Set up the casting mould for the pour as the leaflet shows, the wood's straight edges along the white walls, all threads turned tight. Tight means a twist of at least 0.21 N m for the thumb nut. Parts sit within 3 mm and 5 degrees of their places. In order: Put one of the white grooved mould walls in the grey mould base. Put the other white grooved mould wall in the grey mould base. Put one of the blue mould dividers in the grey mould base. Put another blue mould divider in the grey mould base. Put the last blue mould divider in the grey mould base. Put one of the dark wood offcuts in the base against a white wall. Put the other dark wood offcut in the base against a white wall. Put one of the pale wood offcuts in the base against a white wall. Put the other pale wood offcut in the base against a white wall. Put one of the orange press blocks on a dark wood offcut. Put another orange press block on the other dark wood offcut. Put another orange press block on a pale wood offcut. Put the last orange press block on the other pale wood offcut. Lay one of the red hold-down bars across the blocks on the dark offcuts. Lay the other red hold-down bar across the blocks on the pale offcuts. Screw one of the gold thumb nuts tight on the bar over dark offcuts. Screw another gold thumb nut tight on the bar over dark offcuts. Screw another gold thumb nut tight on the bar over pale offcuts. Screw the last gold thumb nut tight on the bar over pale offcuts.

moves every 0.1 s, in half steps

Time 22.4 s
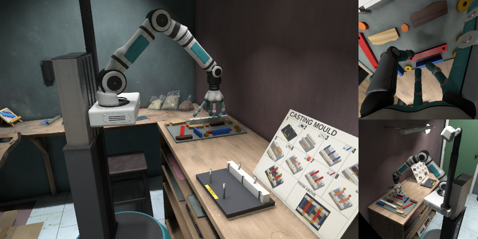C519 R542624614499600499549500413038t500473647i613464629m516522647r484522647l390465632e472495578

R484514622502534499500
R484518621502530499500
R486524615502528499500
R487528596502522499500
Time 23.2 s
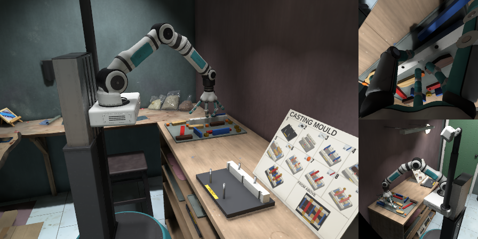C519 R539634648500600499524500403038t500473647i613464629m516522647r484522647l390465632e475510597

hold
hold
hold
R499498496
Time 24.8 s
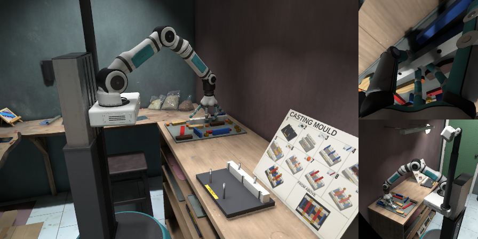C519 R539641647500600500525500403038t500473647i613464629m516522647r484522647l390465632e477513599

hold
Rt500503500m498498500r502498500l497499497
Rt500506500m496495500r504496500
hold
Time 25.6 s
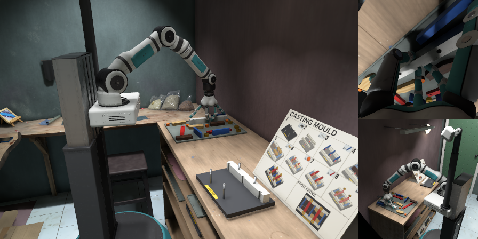C519 R539641647500600500525500403027t500477647i612464629m512517647r488517647l390465632e477513599

Rt500515493i494502505m494491494r506491495l501500501
Rt500519490i494502505m492487492r508488493l504501503
Ri494502505l506502505
Ri494502505r507488493l506502505
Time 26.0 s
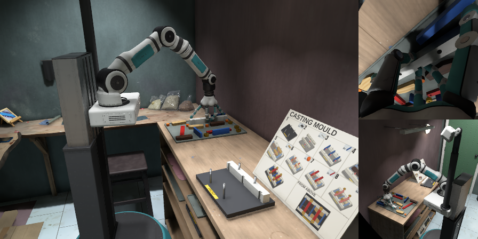C519 R539641647500600500525500403024t500480647i606466635m511517647r489517646l395466636e477513599

Ri494502505l506502505
Ri494502504
Ri494502504
Ri493502504r506487493
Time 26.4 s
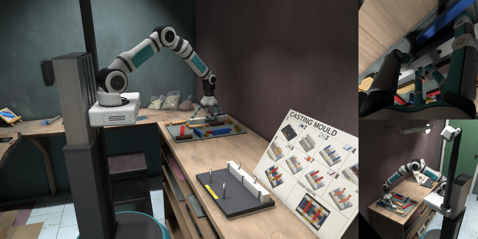C519 R539641647500600500525500403024t500480647i599468640m511517647r489517646l400468640e477513599

R497494499i493502504
Ri493502504
hold
Ri496501502m494486493
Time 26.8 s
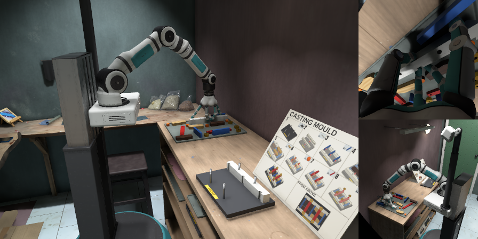C519 R539641647500600500525500403024t500480647i592470644m511516647r489516646l400468640e477513599

hold
hold
R497466486
R497438469
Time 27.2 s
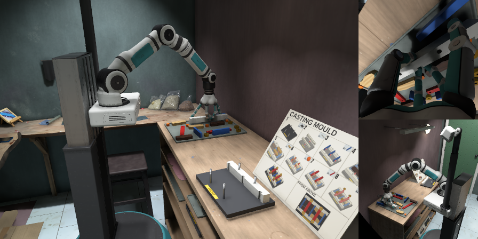C519 R539636646500600500525500403024t500480647i590471645m511516647r489516646l400468640e476511598

R495426432500496500500
R493434398500490500500
R495446379500482500500
R493458373498476501500m494486492r505487493
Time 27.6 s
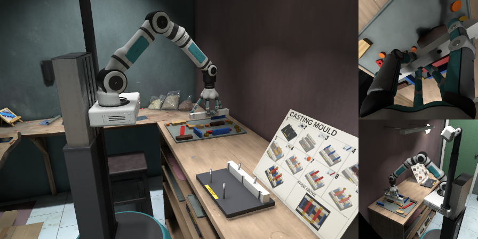C519 R538624627500600500532500405024t500480647i590471645m511516647r489516646l400468640e471497585

R492466371498472501500
R494470370500468500500
R493474369498466501500
R493476367498464501500m497486493r503487493
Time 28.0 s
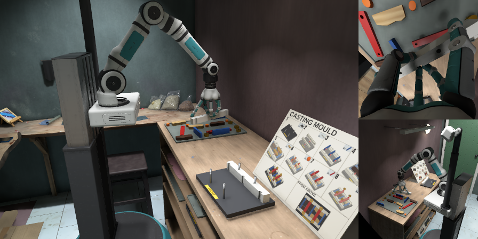C519 R536618595500600500556500417022t500480647i590471645m509516646r491516646l400468640e465487571

R493480367498462501500
R493482367498462501500m499486494r501487494
R493484367498462501500
R493484367498460501500m500485494
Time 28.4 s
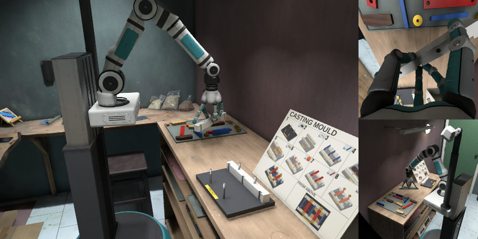C519 R534614566500600501578500437022t500480647i590471645m509516646r491516645l400468640e461482558

R493486367498458501500r500486494
R493488367498458501500
R493490367497458499500
R494490364497458499500m501485494r499486494
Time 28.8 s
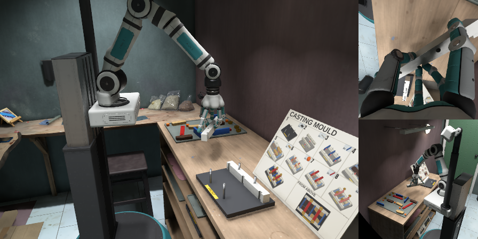C519 R532612537500600500594500465022t500479647i590470645m509515646r491516645l400468640e458480548

R494492364498460501500
R495494366498460501500
R493496367498460501500m502485494r498486495
R493496367498462501500
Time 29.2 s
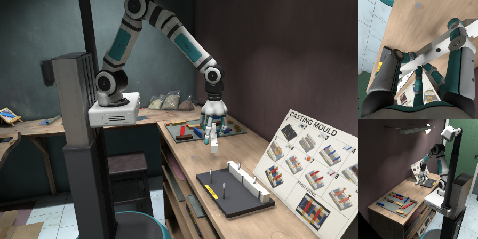C519 R531611508500600501600500494022t500479647i590470645m509515646r491515645l400468640e458482537

R494498364498464501500
R494500364497466499500
R493504367497468499500m503485495r497486495
R493506369498470501500
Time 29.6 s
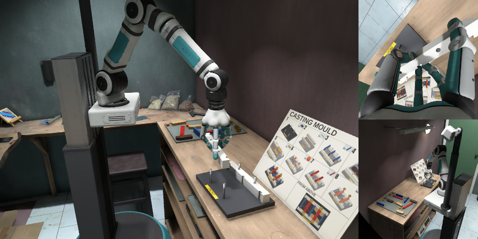C519 R529612483500600500599500517022t500479647i590470645m509515646r491515646l400468640e460487525

R494510370498472501500
R495516379498476501500
R495524408498486501500t500519489m504485494r496487495
R496530442
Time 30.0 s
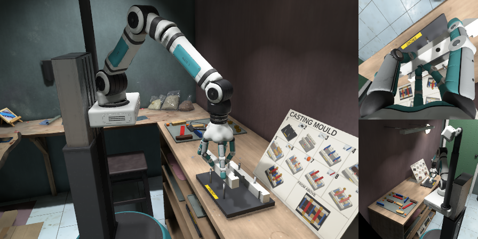C519 R528617456499600501594500534022t500478647i590470645m509514646r490515646l400468640e464495512

R497518473
R498504494497500499500m505486495r495487496
hold
hold
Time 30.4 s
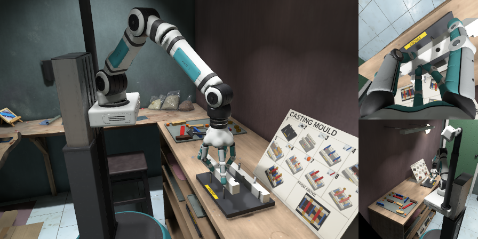C519 R528618454500600500594500534022t500478647i590470645m510514646r490514646l400468640e465498510

hold
hold
R499498503
R499498504
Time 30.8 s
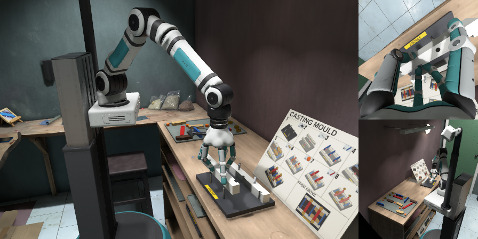C519 R528618454500600500594500534022t500478647i590470645m510514646r490514646l400468640e465498510

hold
hold
hold
R499496504498500501500
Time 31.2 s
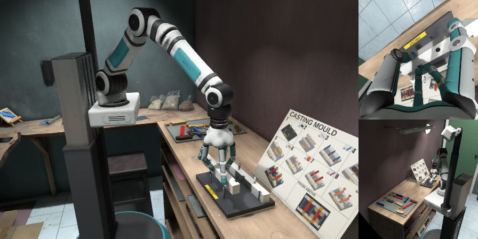C519 R528619454500600500594500534022t500478647i590470645m510514646r490514646l400468640e465498510

R502498506496502506500
R504502505496504506500
R502506506t500521488m506486495r494487495
R497508503
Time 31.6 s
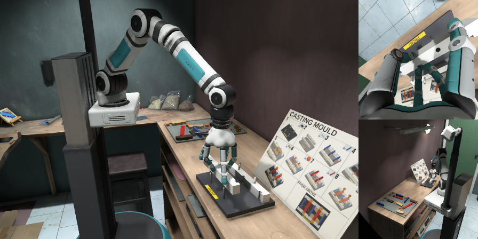C519 R529620455497600497595504532022t500478647i590470645m510514646r490514646l400468640e467498510

R496508501
R498508501
R498512501
R498496501
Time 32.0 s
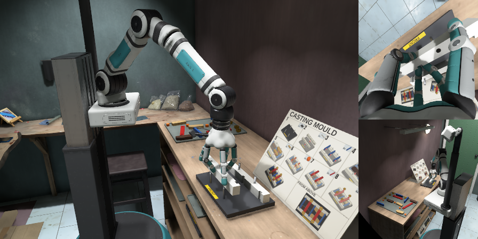C519 R529621455497600497595504532022t500479647i590470645m510515646r490515645l400468640e467499510

hold
hold
hold
hold
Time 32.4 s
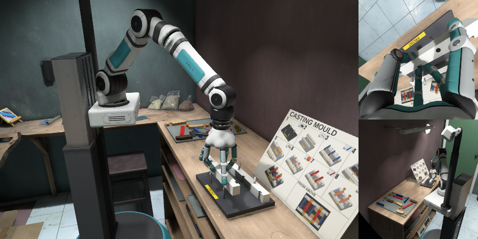C519 R529620455497600498595504532022t500479647i590470645m510515646r490515645l400468640e467499510

hold
R496494501
R496488501
R498484501
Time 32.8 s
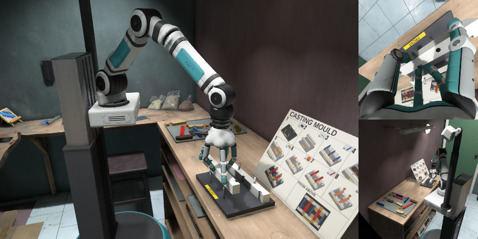C519 R528619455497600497595504532022t500479647i590470645m510515646r490515645l400468640e466498510

R498486501
R498490501
hold
hold
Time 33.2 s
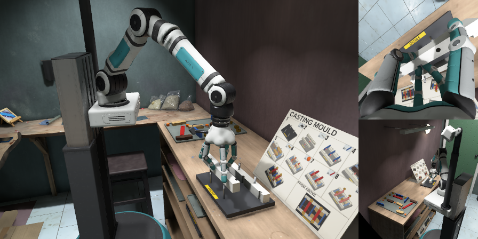C519 R528618455497600498595504532022t500479647i590470645m510515646r490515645l400468640e466498511

hold
R496498501
hold
R496500499502500499500
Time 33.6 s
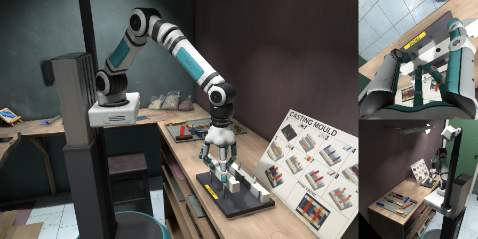C519 R528618455497600498595504532022t500479647i590470645m510515646r490515645l400468640e466498511

R496504499t500521488m505486496r494487497
R498506501
R499506503
R499506503
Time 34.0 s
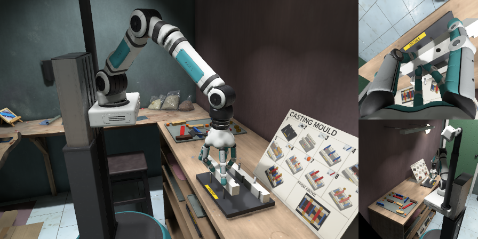C519 R528620455497600498595503532023t500479647i590470645m510515646r490515646l400468640e466499510

R498506501
R498506501
R498504501
R497502503
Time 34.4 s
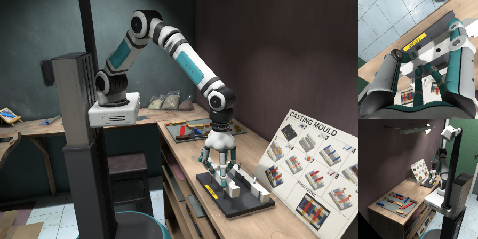C519 R528622455497600498595503532023t500479647i590470645m510515646r490515646l400468640e467500509

hold
R498498501
hold
hold
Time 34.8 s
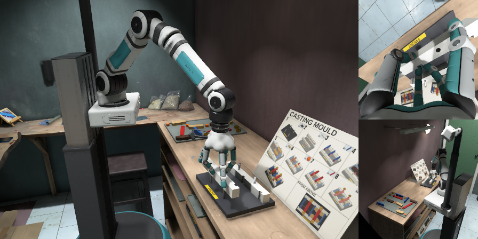C519 R528622455497600498595503532023t500479647i590470645m510515646r490515646l400468640e467500509

R498512501
R496528501
R496536501
R498534501
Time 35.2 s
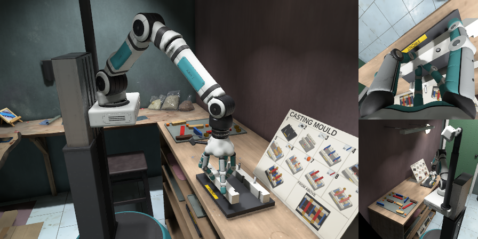C519 R528629455497600499595503532023t500479647i590470645m510515646r490515646l400468640e469502508

R498534501
R496532501
R496522501
R496510501
